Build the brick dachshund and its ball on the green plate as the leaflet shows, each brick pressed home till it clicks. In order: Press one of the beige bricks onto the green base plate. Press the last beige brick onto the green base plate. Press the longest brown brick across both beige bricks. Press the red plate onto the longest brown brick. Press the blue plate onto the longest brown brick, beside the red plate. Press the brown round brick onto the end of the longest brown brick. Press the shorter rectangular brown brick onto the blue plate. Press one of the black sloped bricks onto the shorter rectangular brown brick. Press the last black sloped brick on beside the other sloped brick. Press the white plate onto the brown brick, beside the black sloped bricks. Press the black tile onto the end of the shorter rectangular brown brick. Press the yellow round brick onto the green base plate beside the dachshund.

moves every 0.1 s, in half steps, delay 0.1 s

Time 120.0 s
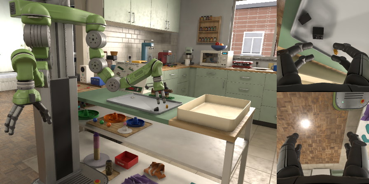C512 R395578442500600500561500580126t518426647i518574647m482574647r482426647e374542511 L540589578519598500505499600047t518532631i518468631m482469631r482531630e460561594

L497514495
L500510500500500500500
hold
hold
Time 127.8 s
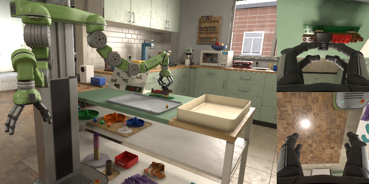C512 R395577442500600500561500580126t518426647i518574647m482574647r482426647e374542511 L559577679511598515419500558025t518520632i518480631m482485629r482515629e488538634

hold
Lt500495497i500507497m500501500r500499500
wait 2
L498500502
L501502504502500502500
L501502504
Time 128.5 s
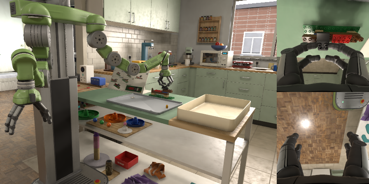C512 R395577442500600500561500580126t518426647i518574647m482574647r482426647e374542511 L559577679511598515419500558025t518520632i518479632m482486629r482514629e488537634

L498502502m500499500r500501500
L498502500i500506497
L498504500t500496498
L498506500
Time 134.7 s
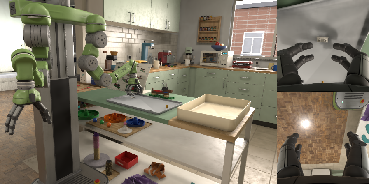C512 R395578442500600500561500580126t518426647i518574647m482574647r482426647e374542511 L494596657511599487575500566045t518531630i518470630m482469630r482530630e438557610

L496526501t500488500i500512500m500512500r500488500
L498512500t500500499i500501499m500501499r500499499
L498502500500500500500t500498498i500505497m500505497r500495497
Lt500500499i500503498m500501498r500499498
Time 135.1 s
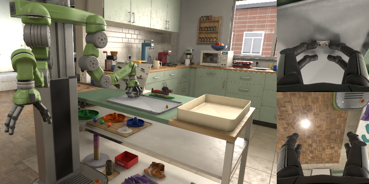C512 R395578442500600500561500580126t518426647i518574647m482574647r482426647e374542511 L494600657511599487575500566028t518522630i518478630m482479630r482521630e437559610

Lt500497500i500504499m500504499r500496499
Lt500497500i500504500
Lt500496499i500505499m500503500r500497500
hold
Lt500495499i500506498m500502500r500497500
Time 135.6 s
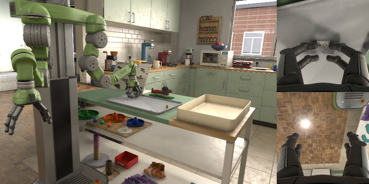C512 R395578442500600500561500580126t518426647i518574647m482574647r482426647e374542511 L494600657511599487575500566026t518521630i518479630m482484628r482516628e437558610

L500500500i500507498m500502500
L500496500t500494498i500508497m500503499r500497499
L500492500
L498486500t500492496i500512495m500505498r500495498
L498482500t500491496i500513495m500505498r500495498
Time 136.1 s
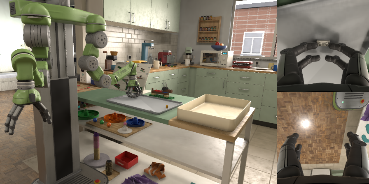C512 R395578442500600500561500580126t518426647i518574647m482574647r482426647e374542511 L494599657511599487575500566026t518521631i518479630m482487628r482513628e437558610

L498482500i500514494m500505498r500495498
L500484498i500513494m500503499r500497499
Lt500492496i500511495m500499501r500501501
Lt500493497i500509497m500496503r500504503
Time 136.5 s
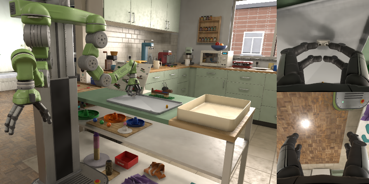C512 R395578442500600500561500580126t518426647i518574647m482574647r482426647e374542511 L494595656511599487575500566025t518521632i518480631m482491626r482508626e438556610

Lt500494497i500507498m500495503r500506503
Lt500495497i500506498m500495502r500505502
Lt500496498i500505498m500496501r500504501
Lt500497498m500497501r500503501
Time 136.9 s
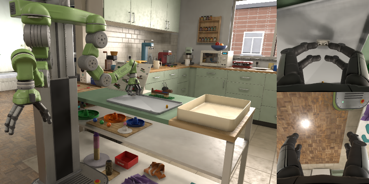C512 R395578442500600500561500580126t518426647i518574647m482574647r482426647e374542511 L494595656511599487575500566025t518520631i518479632m482486629r482514629e438556610

Lt500497499i500504498m500497501r500503501
L505492503
Re500502500 L515486505500498500500i500506497m500500501r500499500e510482508
L542480508500496500500t500495497i500508496m500502499r500497499
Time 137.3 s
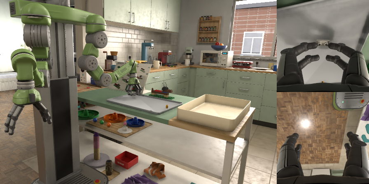C512 R395578442500600500561500580126t518426647i518574647m482574647r482426647e374542511 L495594657511599487575500566025t518520632i518479632m482484630r482516630e439554611

L567476511500494500500i500509496m500504499
L585472516500492500500m500503498r500497499
L594468520502490500500
L596468520502490498500
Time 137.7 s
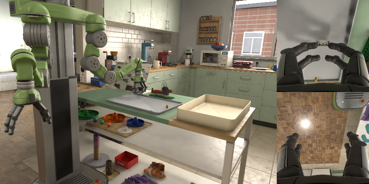C512 R395578442500600500561500580126t518426647i518574647m482574647r482426647e374542511 L511589660511599488572501570025t518520631i518479631m482487629r482513629e451551620

L595466518502492498500i500508497r500501500
L593466518502492498500m500499501r500501500
L593466518502490498500t500495498
L595466518501490496500i500507497
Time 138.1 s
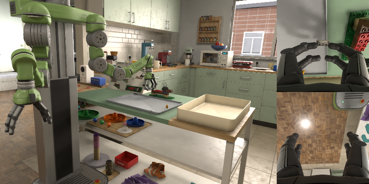C512 R395577442500600500561500580126t518426647i518574647m482574647r482426647e374542511 L529583663512599489568500574025t518520631i518479632m482487628r482513629e463546627

L595466518501490496500t500496498r500501500
L591466516502492498500m500499500
L589466517502492498500i500506497
L578470515501492496500m500498501r500501501
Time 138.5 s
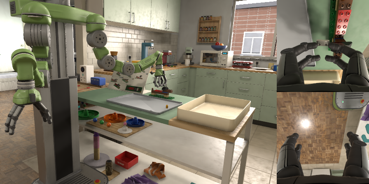C512 R395577442500600500561500580126t518426647i518574647m482574647r482426647e374542511 L553576667513599490562500578025t518520631i518479632m482486629r482514629e484533635

L564478512501492496500
L547492511i500507497m500499500
L532506508502496498500m500501500
L517526505
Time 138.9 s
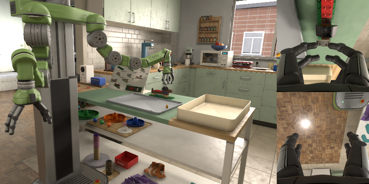C512 R395577442500600500561500580126t518426647i518574647m482574647r482426647e374542511 L565572670514599491559499581025t518520631i518479632m482484630r482515630e491526637

L504540501r500499499
L498534500
L498520500
L496508501
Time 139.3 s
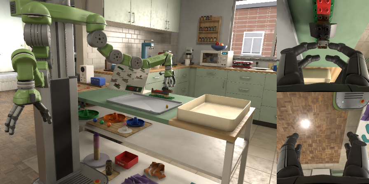C512 R395577442500600500561500580126t518426647i518574647m482574647r482426647e374542511 L568580670514599492558498582025t518520631i518479632m482486629r482514629e492527637

hold
hold
hold
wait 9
L496498499500500502500
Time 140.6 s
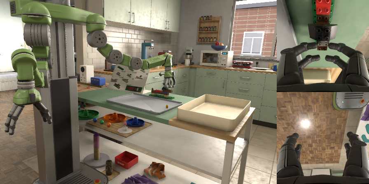C512 R395577442500600500561500580126t518426647i518574647m482574647r482426647e374542511 L568581670515599492558498582025t518520631i518479632m482486629r482514629e492527637

L494500499499500506500
L494502499
L496502501
L496504501
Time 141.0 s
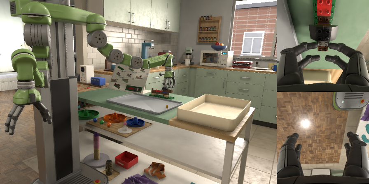C512 R395577442500600500561500580126t518426647i518574647m482574647r482426647e374542511 L567581670512599492558500582025t518520631i518479632m482486629r482514629e493526638

L496504501
L496506499
L498508498
L498514498
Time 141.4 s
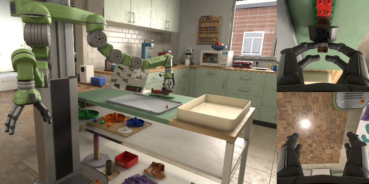C512 R395578442500600500561500580126t518426647i518574647m482574647r482426647e374542511 L567583671512599492558500582025t518520631i518479631m482486629r482514629e493526638

L498516498i500508496m500501499
L496514499t500495498i500509496r500499500
Lt500494498i500511496m500503498r500497499
Lt500493498i500512495m500504498r500496498
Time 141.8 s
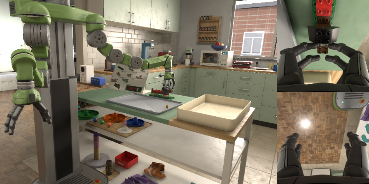C512 R395578442500600500561500580126t518426647i518574647m482574647r482426647e374542511 L567584671512599492558499582026t518520630i518479630m482487628r482513629e493526638

hold
Lr500498499
L498514498i500511496m500500501
L498516498t500494498r500501500
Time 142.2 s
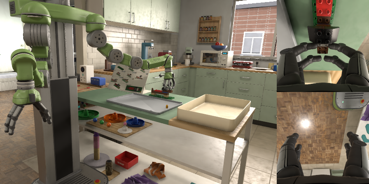C512 R395578442500600500561500580126t518426647i518574647m482574647r482426647e374542511 L567584671512599492558499582026t518520630i518479630m482490627r482510627e493526638

L496516499t500495499i500510497m500498501r500502501
hold
Li500509497m500498500r500502501
Li500509498r500502501
hold
Li500510497r500500501
Lt500496499i500508498r500499500
L498508498t500499500i500503500r500499500
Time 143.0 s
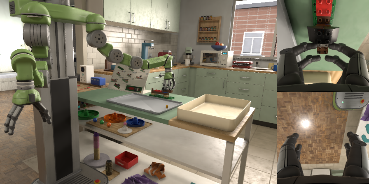C512 R395578442500600500561500580126t518426647i518574647m482574647r482426647e374542511 L567584671512599492558499582026t518520630i518479630m482487628r482513629e493526638

L498502498t500501500i500499500r500501499
L498500498t500501500m500499500r500502500
Lt500502500i500497500m500497500r500503500
Lt500503500i500497500m500496500r500503500
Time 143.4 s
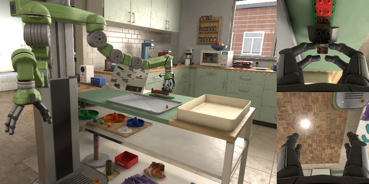C512 R395577442500600500561500580126t518426647i518574647m482574647r482426647e374542511 L567584670512599492558500582027t518521630i518478630m482487628r482514628e493526638

Lt500507501i500493500m500492500r500508500
Lt500507500i500492500m500488501r500512501
Lt500505501i500495501m500489502r500511502
L496498501i500499501r500508502
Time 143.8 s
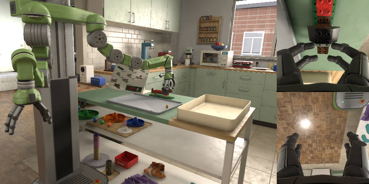C512 R395577442500600500561500580126t518426647i518574647m482574647r482426647e374542511 L567584670512599492558500582042t518529630i518470630m482476629r482524629e493527638

L496496501t500503500i500498500m500493501r500507501
L498482500i500498500m500495501
L498468498500502500500
L494464489500504500500
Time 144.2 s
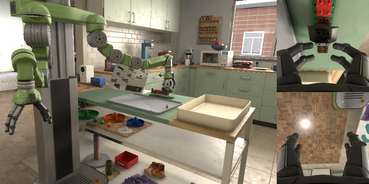C512 R395577442500600500561500580126t518426647i518574647m482574647r482426647e374542511 L567581671512599492558500581047t518531630i518469630m482469630r482531630e493526638

L487472478500510500500
L479486457498522498500
L469500435496534499500
L461508418494542501500
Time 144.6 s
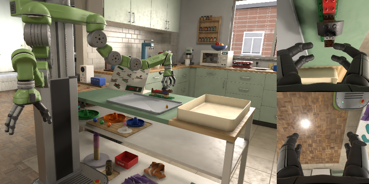C512 R395577442500600500561500580126t518426647i518574647m482574647r482426647e374542511 L563578662511599489570500571047t518532630i518468630m482469631r482531630e489531633

L457512407494548501500
L454514403494548501500
L454514403494550501500
L456512403494550501500
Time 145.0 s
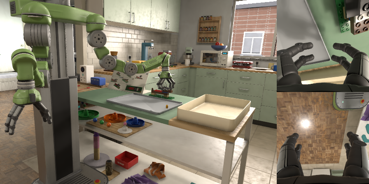C512 R395578442500600500561500580126t518426647i518574647m482574647r482426647e374542511 L554581641506598482591502542047t518532630i518468630m482469631r482531630e482538623

L456514403494550501500
L456514403494550501500
L456514403494550501500
L456512405494550501500
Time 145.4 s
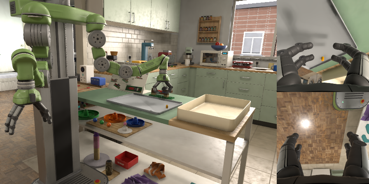C512 R395577442500600500561500580126t518426647i518574647m482574647r482426647e374542511 L545584620498598478600503506047t518532630i518468630m482469631r482531630e474541614

L456512403494550501500
L456514403494548501500
L456514403494548501500
L456514403494548501500
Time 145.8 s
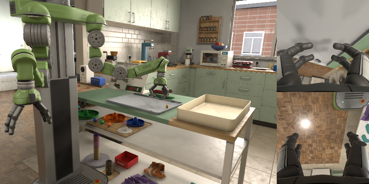C512 R395578442500600500561500580126t518426647i518574647m482574647r482426647e374542511 L535587599490597477595503470047t518532630i518468630m482469631r482531630e467542605

L456512405494548501500
L457512407494548501500
L459512408494546501500
L463512418494542501500
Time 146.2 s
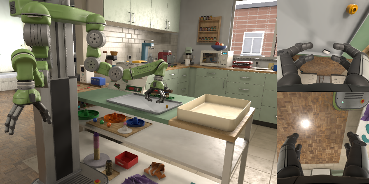C512 R395578442500600500561500580126t518426647i518574647m482574647r482426647e374542511 L526590578481596480578502438047t518532630i518468630m482469631r482531630e462543598

L468510433496534499500
L476510452496526499500
L483510467496518501500
L493514483
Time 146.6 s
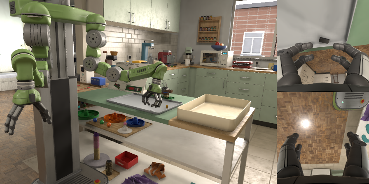C512 R395578442500600500561500580126t518426647i518574647m482574647r482426647e374542511 L521592566477596482563500423047t518532630i518468630m482469631r482531630e461543595

L497516496
hold
L498502502
hold
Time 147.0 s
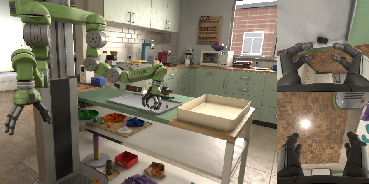C512 R395578442500600500561500580126t518426647i518574647m482574647r482426647e374542511 L520594565477595481563500422047t518532630i518468630m482469631r482531630e461545594

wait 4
L500500502
hold
hold
hold
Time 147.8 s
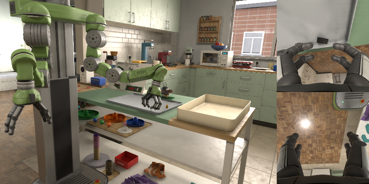C512 R395578442500600500561500580126t518426647i518574647m482574647r482426647e374542511 L521595566477595481563500422047t518532630i518468630m482469631r482531630e461545594

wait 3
L494506499503500495500t500496500i500504500m500504500r500496500
L491512498505500493500
L491516498505500493500
L496516499t500497499m500502499
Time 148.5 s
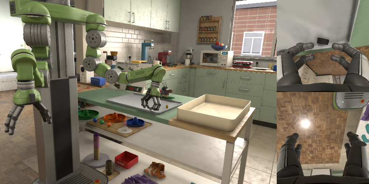C512 R395578442500600500561500580126t518426647i518574647m482574647r482426647e374542511 L520597565480597484563500422040t518528630i518472630m482472631r482528630e458547594

L498516500t500495499i500505498m500505498r500495498
L498512500t500501500i500501500m500502500r500499500
Lt500501501m500499501r500501501
Lt500503501i500498501
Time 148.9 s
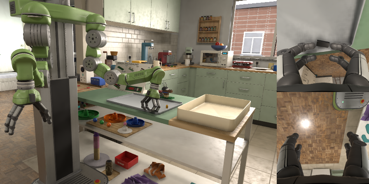C512 R395578442500600500561500580126t518426647i518574647m482574647r482426647e374542511 L520600565481597484563500422036t518526630i518474630m482475630r482525629e458549594

hold
hold
Lt500494500i500505500m500505500r500495500
Li500510500r500491500
Lt500494500i500507500m500505500r500495500
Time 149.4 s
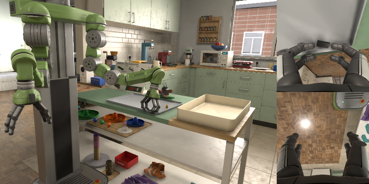C512 R395578442500600500561500580126t518426647i518574647m482574647r482426647e374542511 L519600565481597484563500422031t518523631i518477630m482476631r482524631e458549594

Li500505500m500505500r500495500
Lt500503500i500499500m500505500r500496500
Lt500501499i500503499m500502499r500497499
Lt500499498i500506497m500504497r500495497
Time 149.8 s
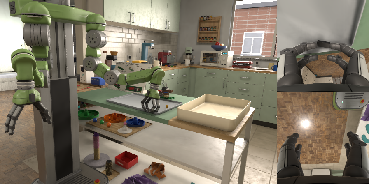C512 R395578442500600500561500580126t518426647i518574647m482574647r482426647e374542511 L519600565481597484563500422029t518523631i518479631m482481631r482519631e458549594

Lt500495498i500509497m500505497r500494497
Li500507498
Lt500495499i500507498m500504499r500496499
Lt500494498i500508497m500503499r500497499
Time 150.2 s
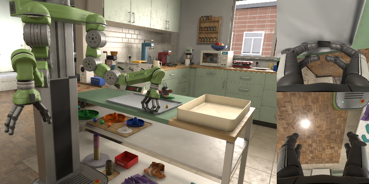C512 R395578442500600500561500580126t518426647i518574647m482574647r482426647e374542511 L519599565481597484563500422026t518523630i518481630m482485628r482513628e458549594

Lt500493498i500510496m500504499r500496499
Lt500492497i500511496m500504499r500496499
Li500512495m500504499r500496499
L498498502t500491497i500513495m500504499r500497499
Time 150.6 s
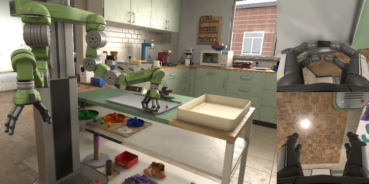C512 R395578442500600500561500580126t518426647i518574647m482574647r482426647e374542511 L520599565481597484563500422026t518522631i518481631m482490627r482509627e458549594

L498494502t500493497i500511495m500501500r500499500
L498488502t500494497i500509496m500498501r500502501
L498484500t500495497i500507496m500495502r500504502
L498482500t500497498i500505498m500494503r500506503
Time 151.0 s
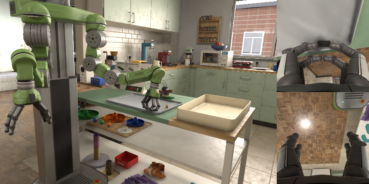C512 R395578442500600500561500580126t518426647i518574647m482574647r482426647e374542511 L520597565481597484563500422025t518522631i518481631m482489627r482509627e458548594

L498482500
L500486502m500497502r500504502
Lt500498499i500504499m500498501
hold
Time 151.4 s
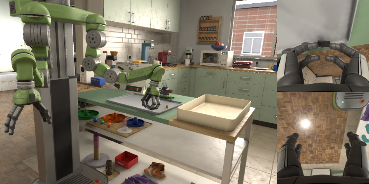C512 R395578442500600500561500580126t518426647i518574647m482574647r482426647e374542511 L520595565481597484563500422025t518522631i518481631m482485630r482514630e458546594

Li500503498m500498500r500501500
Lt500497499i500504498m500499500
Li500505497m500501499r500499499
hold
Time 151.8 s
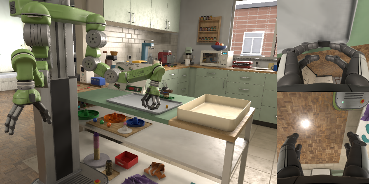C512 R395578442500600500561500580126t518426647i518574647m482574647r482426647e374542511 L520595565481597484563500422025t518523631i518482631m482484630r482515630e458546594

L501496504500498500500i500505498
L504490511500494500500t500496498m500501500
L515486532500484500500
L528486560502470500500e510488518
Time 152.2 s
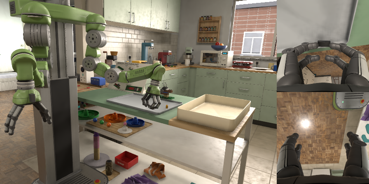C512 R395578442500600500561500580126t518426647i518574647m482574647r482426647e374542511 L521593568482597483568500426025t518523631i518482631m482485629r482514629e459546595

L539486582502460500500e515488524
L545484591500454500500e522494528
L547484595500450500500e526496529
L548482596502450500500t500496498i500506497m500501500r500499500
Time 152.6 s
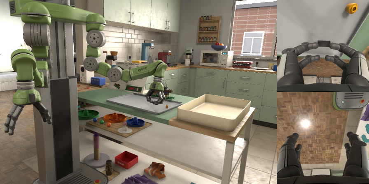C512 R395578442500600500561500580126t518426647i518574647m482574647r482426647e374542511 L531590587488597478588500453025t518523631i518481631m482485629r482514629e463544601

L547482595504452499500
L547482595502452500500t500495498i500507497m500502499r500498499
L547482595502450500500
L547482595502450500500
